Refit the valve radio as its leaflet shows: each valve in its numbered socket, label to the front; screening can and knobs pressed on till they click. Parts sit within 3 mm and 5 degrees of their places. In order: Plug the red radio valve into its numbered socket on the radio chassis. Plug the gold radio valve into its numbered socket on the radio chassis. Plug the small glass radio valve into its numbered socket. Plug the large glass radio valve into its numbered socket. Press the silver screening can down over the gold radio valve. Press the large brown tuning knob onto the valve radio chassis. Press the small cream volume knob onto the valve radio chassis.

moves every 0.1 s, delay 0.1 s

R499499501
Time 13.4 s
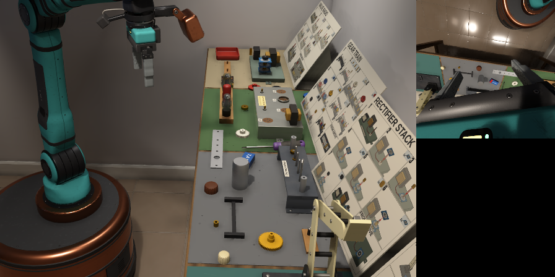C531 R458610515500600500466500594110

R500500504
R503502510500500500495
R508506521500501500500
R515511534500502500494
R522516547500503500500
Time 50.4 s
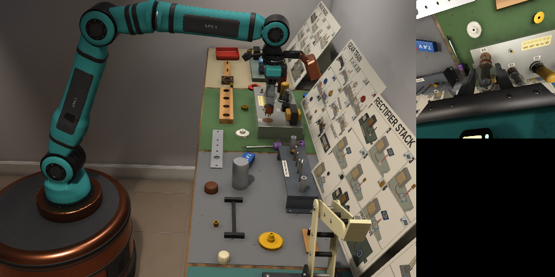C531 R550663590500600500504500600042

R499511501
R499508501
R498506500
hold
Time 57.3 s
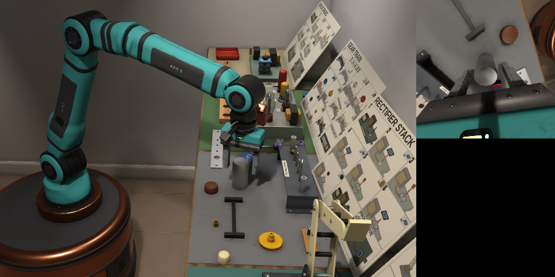C531 R522680514500600500407500538058

R499503500500500500460
R499501500500500500490
R499501500500500500490
R499501500500500500490
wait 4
R499495500
R499487500
R499470501
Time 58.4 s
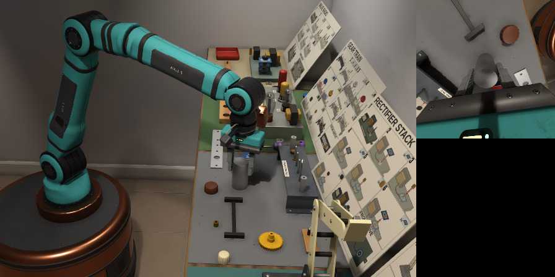C531 R522681514499600500407499538048

R499453503
R500439505
R502433509
R505430515
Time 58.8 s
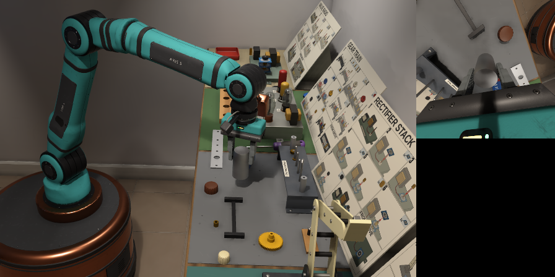C531 R522667515500600500407500538048

R508432523
R512438534
R516448544
R521461555
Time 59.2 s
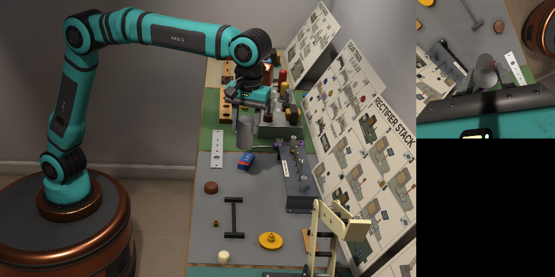C531 R525646522500600500407500538048

R523474562
R525484566
R526490568
R526493568
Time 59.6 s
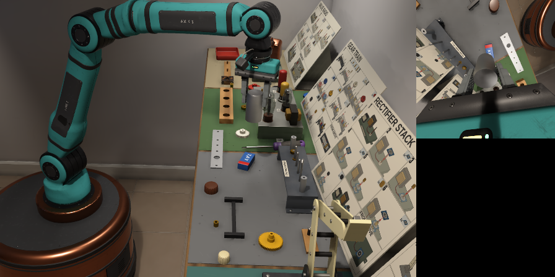C531 R533637542499600499407500538048

R526494569
R526494569
R526494569501500499500
R526495568
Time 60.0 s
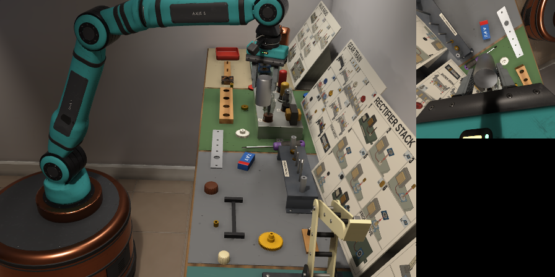C531 R542636563499600499407500538048

R526495568
R526494568
R526494569
R526494569
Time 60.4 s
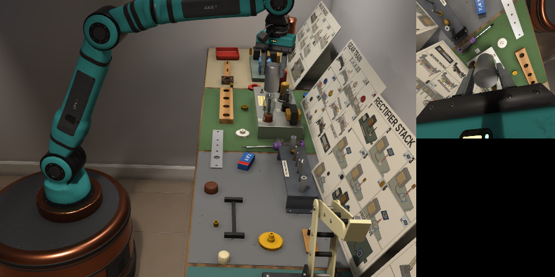C531 R551635585500600500407500538048

R526495569
R526495569
R526499568
R525505566
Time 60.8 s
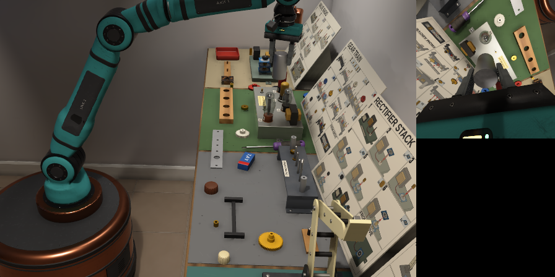C531 R560633607500600500407500538048

R523514562
R518523549
R513529535
R506526519
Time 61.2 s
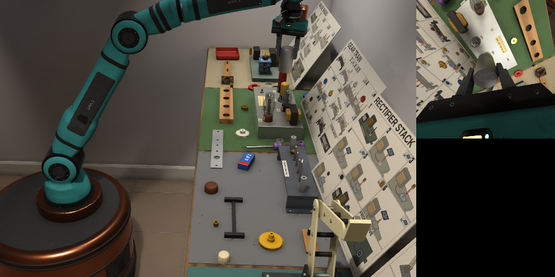C531 R568638626500600500407500538048

R502521509
hold
R499505501
hold
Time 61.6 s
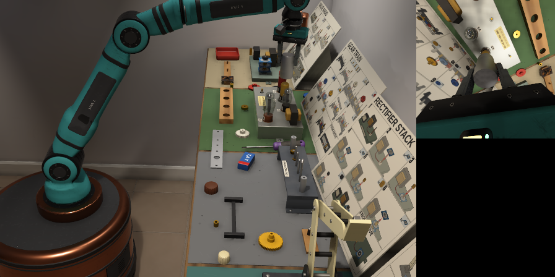C531 R569645629500600500407500538048

hold
hold
R498505501
R498513501
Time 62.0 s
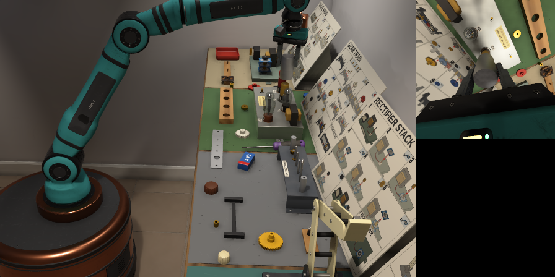C531 R569646629500600500407500538048

R498525501
R498535500
R499540500
R499540500
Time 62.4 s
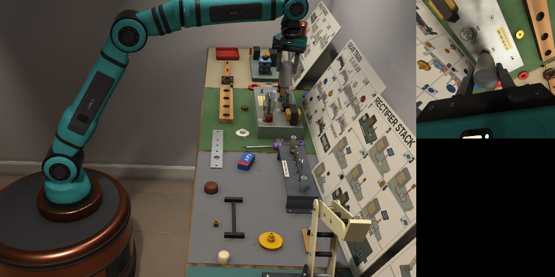C531 R569656629500600500407500538048

R499533500
R498525500
R498516500
R499511501
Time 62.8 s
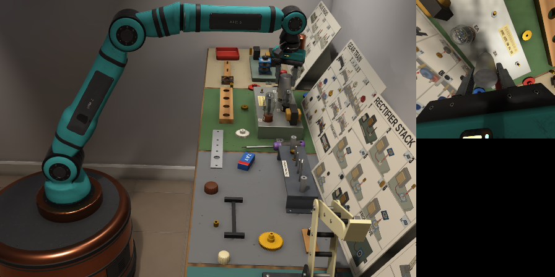C531 R569666629500600500407500538048

hold
R499502501
hold
hold
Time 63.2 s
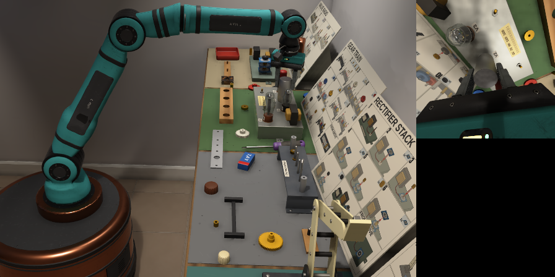C531 R569668629500600500407500538048

hold
R499500500
R499502500
R499504501
R499505501
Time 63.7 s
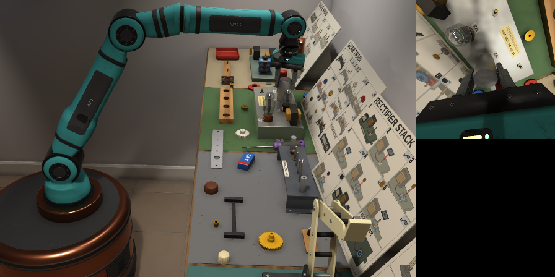C531 R569668629500600500407500538048

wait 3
R499502500
R499500500
R499498500
R499497500
hold
hold
R498498500500500500520
hold
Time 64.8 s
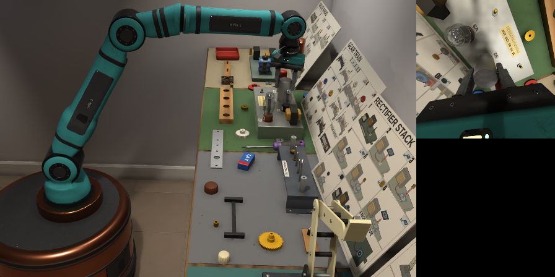C531 R569668629500600500407500538048

hold
R499499501
hold
hold
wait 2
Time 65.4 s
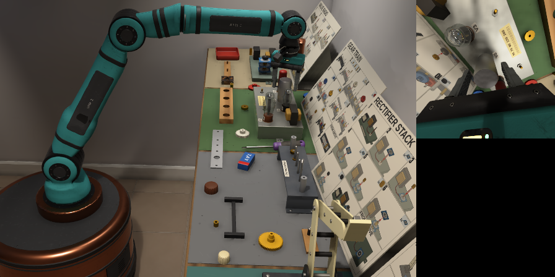C531 R569668629500600500407500538068

R498492500
R497484498
R494469491
R488459482
R480457467
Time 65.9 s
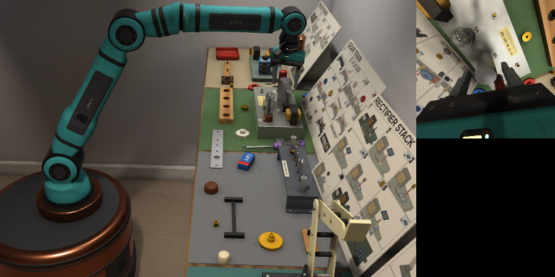C531 R568661627500600500407500538068

R472464453
R467475443
R464485437
R462493436
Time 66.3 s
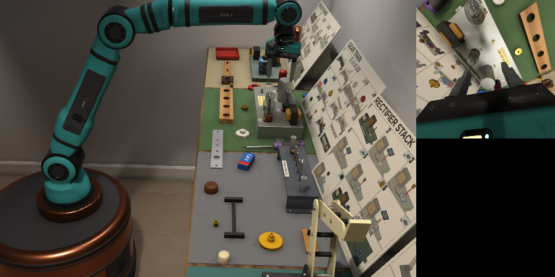C531 R559652610500600500407500538068

R462496435500500500497
R462498435
R462498435
R462499435499500500500
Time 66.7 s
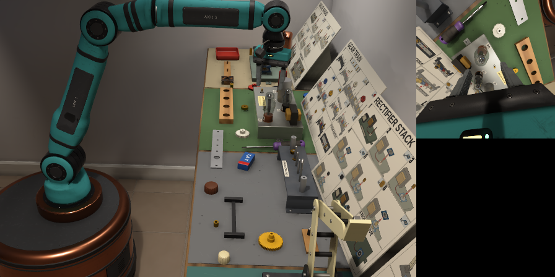C531 R547652589500600501407500538065

R462498435
R462498435
R462498435
R462498435
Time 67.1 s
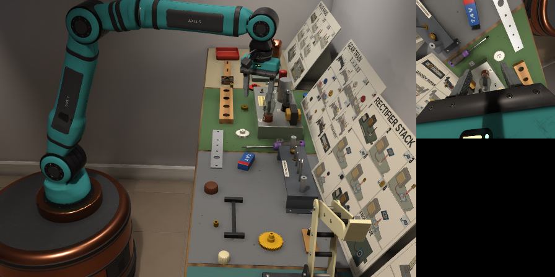C531 R535651568500600501407500537065

R462499434
R462498434
R462499434499500500497
R462499435
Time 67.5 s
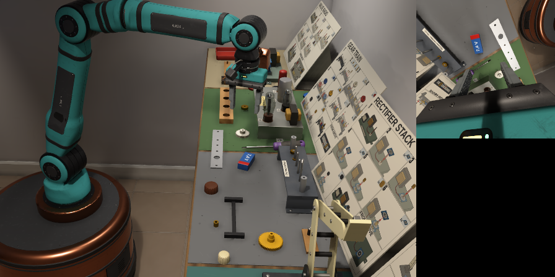C531 R523652547500600501407500537063

R462499435
R462502436
R463509437
R466522441
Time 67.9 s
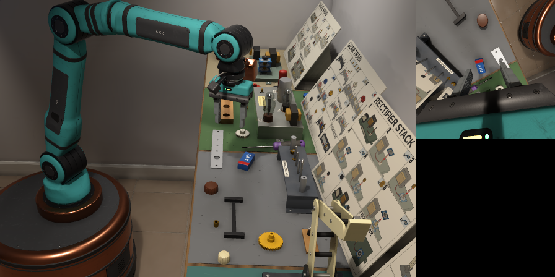C531 R510653524500600500407500537062

R470535447
R476549459
R482558470
R488558482
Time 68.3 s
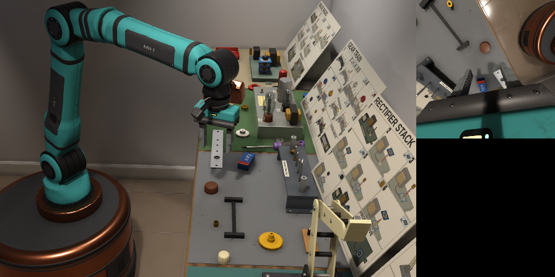C531 R503669510500600500407500537062

R493551490
R496538496
R498526499
R498514501
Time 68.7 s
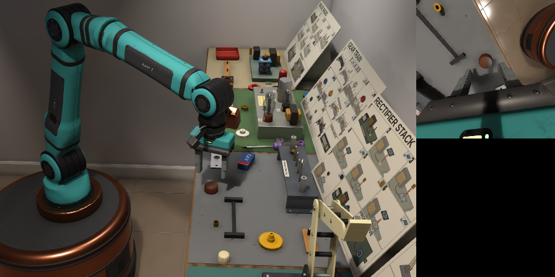C531 R501681508500600500407500537062

hold
hold
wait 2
R499504500
R499509500
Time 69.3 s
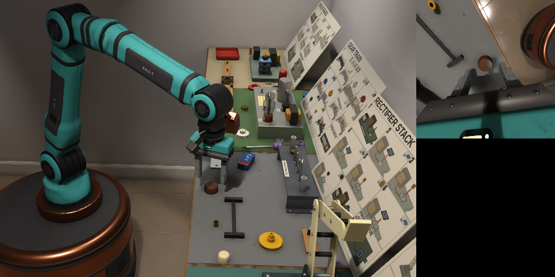C531 R501683508500600500407500537062

R499518500
R499522500
R499520501
R499514501500500500460
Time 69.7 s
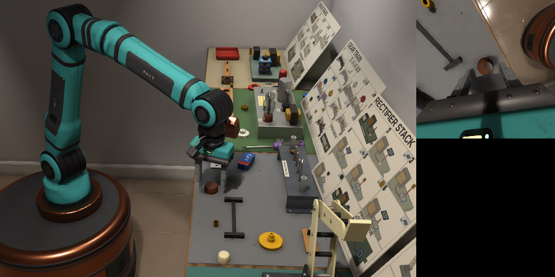C531 R501689508500600500407500537062

R499507501500500500460
R499503500500500500460
R499501500500500500461
hold
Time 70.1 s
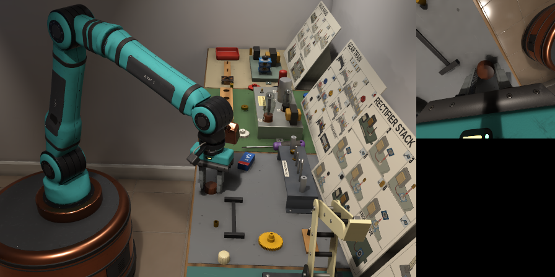C531 R502692508500600500407500537038

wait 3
R499494501
R499486501
R499469501
R499453502
R501439507
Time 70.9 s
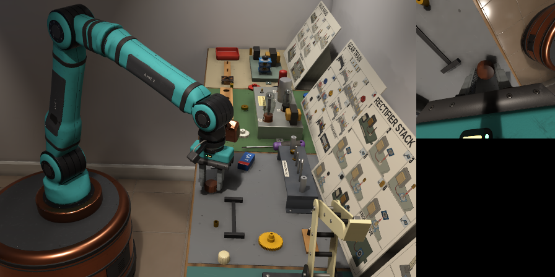C531 R502687508500600500407500537038

R503432513
R507433523
R511438534
R515450546
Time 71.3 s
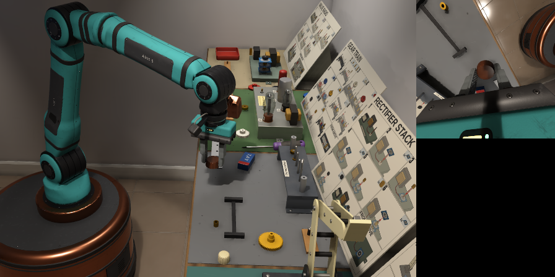C531 R503666513500600500407500538038

R519462557
R521476564
R523487568
R523493570
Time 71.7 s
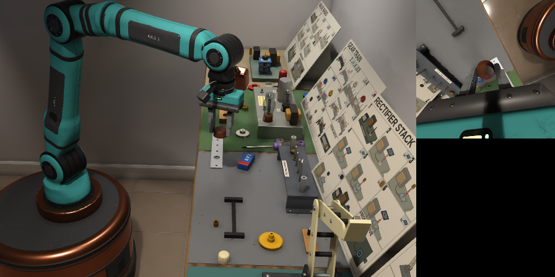C531 R510655530500600499407500538038

R523496570
R523497571
R523497571
R524498571
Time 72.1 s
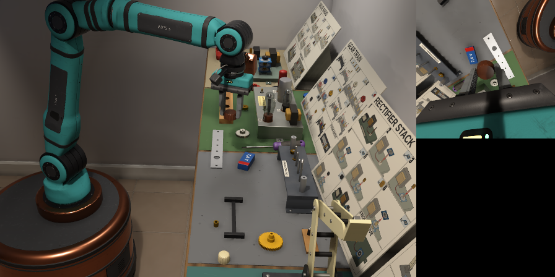C531 R518653553500600499407500538038

R524498571
R524498570
R524498571
R524497571
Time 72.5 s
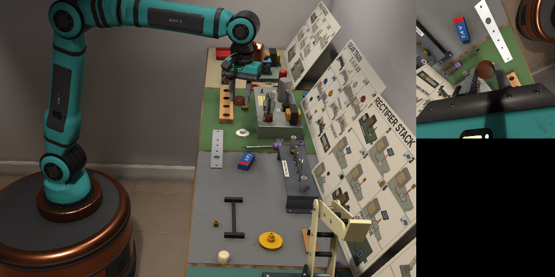C531 R526653575499600499407500538038

R524497571
R524497570
R524498570
R524498571
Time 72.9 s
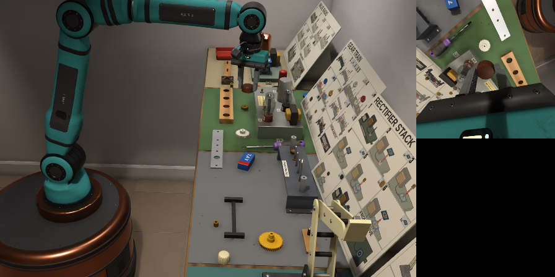C531 R534652598500600499407500538038

R524498571
R523498571
R524499570
R523502569
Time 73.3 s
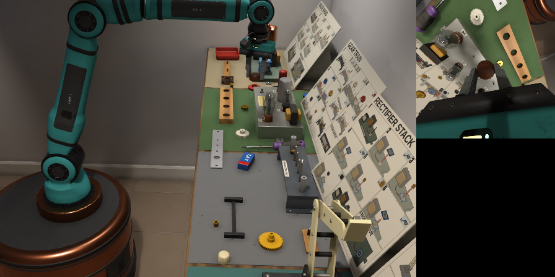C531 R542652620499600499407500538038

R523505567
R519512558
R515518546
R508519528
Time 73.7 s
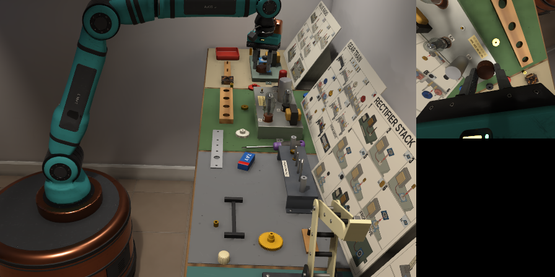C531 R549655641500600499407500538038

R504517514
R501510505
hold
hold
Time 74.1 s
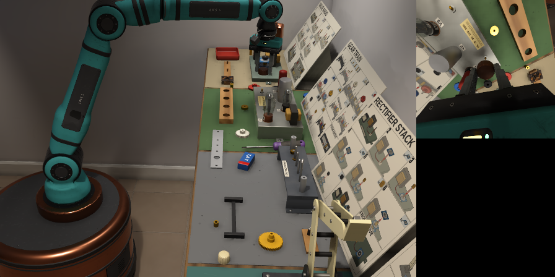C531 R551660646500600500407500538038

hold
R498502500
R498505500
R499511500
R499517500
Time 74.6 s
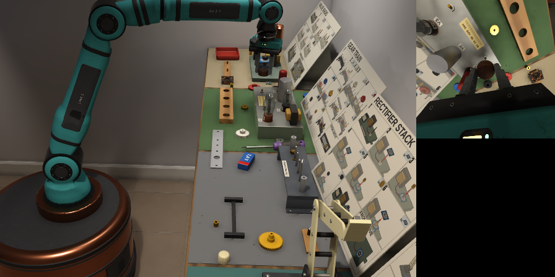C531 R551661646500600500407500537038

R499524500
R499527500
R499526500
R499522500
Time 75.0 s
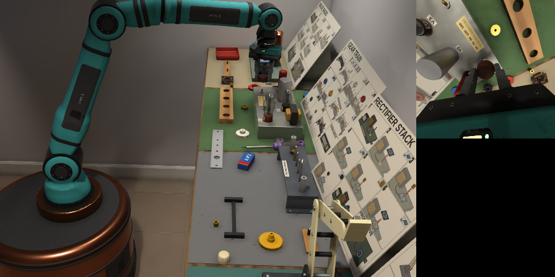C531 R551669646500600500407500537038

R498517500
R498512500
R499508500
R499506501
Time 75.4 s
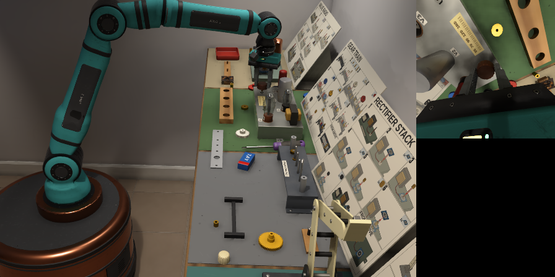C531 R551675646500600500407500537038

hold
hold
R499499500
hold
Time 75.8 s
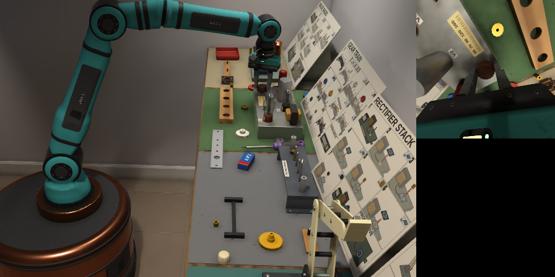C531 R551677646500600500407500537038

hold
R499501500
R499504500
R499506500
R499506500
hold
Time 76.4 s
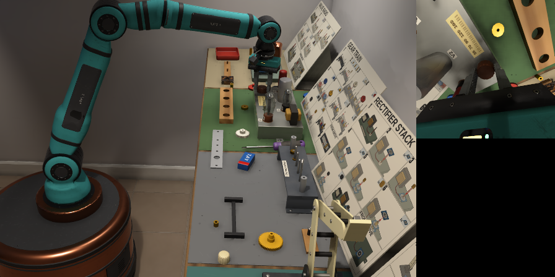C531 R551678646500600500407500537038

hold
hold
R499502500
R499500500
R499499500
R499497500
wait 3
R499498500500500500521
hold
